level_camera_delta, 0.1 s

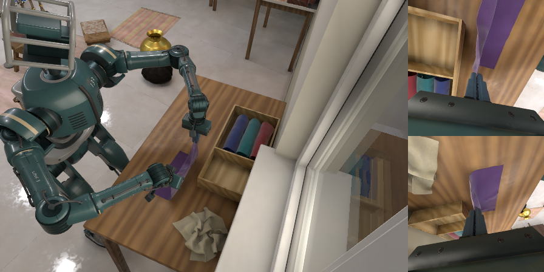R -60 955 590, 19 87 46, -92 -1 39, 2. L 23 938 783, 0 100 1, -92 0 39, 2. Base. Camera 1102, 5 76 65, 100 -6 0

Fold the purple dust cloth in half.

R510510495500500500501 L510511496500500500501 B500500500
